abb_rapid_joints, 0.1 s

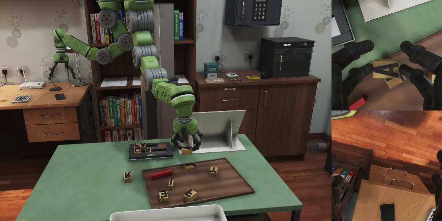R joints 39 -38 86 71 113 165 76, 360 -386 207, 10 8 -99, 99 -13 9, 126, tips 18 -74 147, 18 74 147, -18 74 147, -18 -74 147. L joints 78 20 31 47 91 164 -23, 111 634 95, -30 -29 -91, -70 71 1, 34, tips 18 25 147, 18 -25 147, -18 -26 147, -18 26 147. Torso joints 746. Base. Camera 708 1471 619, -48 -81 -35, -85 52 -2
T_ROB_R: MoveAbsJ [39.5,-37.5,86.3,71.2,112.8,165.0,76.5], vmax, fine, tool0;
T_ROB_R: g_MoveTo 126.1;
T_ROB_R: Set_thumb [18.4,-73.8,146.7];
T_ROB_R: Set_index [18.4,73.6,146.7];
T_ROB_R: Set_middle [-18.4,73.6,146.7];
T_ROB_R: Set_ring [-18.4,-73.7,146.7];
T_ROB_L: MoveAbsJ [78.3,20.1,30.9,47.3,90.6,163.7,-22.5], vmax, fine, tool0;
T_ROB_L: g_MoveTo 33.7;
T_ROB_L: Set_thumb [18.4,24.9,146.8];
T_ROB_L: Set_index [18.4,-24.8,146.6];
T_ROB_L: Set_middle [-18.4,-26.0,146.6];
T_ROB_L: Set_ring [-18.4,26.1,146.6];
Set_torso [745.7];
Set_base [0.0,0.0,0.0];

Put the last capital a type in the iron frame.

T_ROB_L: MoveAbsJ [79.8,14.2,46.1,34.2,96.7,166.2,-3.2], vmax, fine, tool0;
T_ROB_L: g_MoveTo 33.8;
T_ROB_L: Set_thumb [18.4,25.0,146.9];
T_ROB_L: Set_index [18.4,-24.4,146.7];
T_ROB_L: Set_middle [-18.4,-18.1,144.7];
T_ROB_L: Set_ring [-18.4,19.1,145.6];
